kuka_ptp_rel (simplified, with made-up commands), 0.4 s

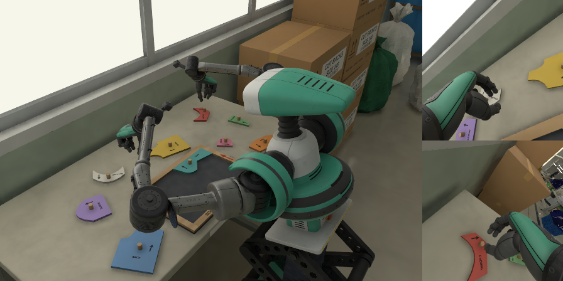R joints 122 30 -103 61 -109 109 -66, 663 -307 82, 1 -1 -100, 0 -100 1, 22, tips 15 28 125, 24 65 125, 6 66 125, -10 40 66, -21 39 60. L joints 110 61 -75 113 70 -82 53, 574 210 114, 3 -3 -100, -100 -2 -2, 22, tips 15 -28 124, 24 -65 125, 7 -65 125, -10 -41 66, -21 -40 59. Torso joints 133. Base. Camera -286 948 891, 49 -68 -55, -81 -59 1

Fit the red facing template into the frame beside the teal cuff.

R: PTP_REL {A1 -0.39, A2 0.01, A3 0.04, A4 -0.27, A5 0.08, A6 -0.18, A7 0.18}
R: GRIP(22.1)
L: PTP_REL {A1 3.71, A2 -7.16, A3 -3.40, A4 -16.19, A5 -6.51, A6 -10.86, A7 12.49}
L: SET_little({little_x 0.5, little_y 1.0, little_z 0.7})
